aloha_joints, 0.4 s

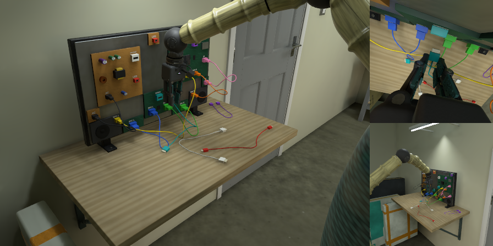R joints 133 4 31 78 -31 -59 28, 880 -14 168, 11 1 -99, 11 -99 0, 22. Torso joints 550. Camera 14 575 589, 71 -54 -45, -60 -80 1
[2.323, 0.077, 0.543, 1.357, -0.550, -1.021, 0.494, 0.19, 0.550]

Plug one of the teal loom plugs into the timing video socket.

[2.304, 0.071, 0.544, 1.320, -0.546, -1.030, 0.482, 0.00, 0.550]
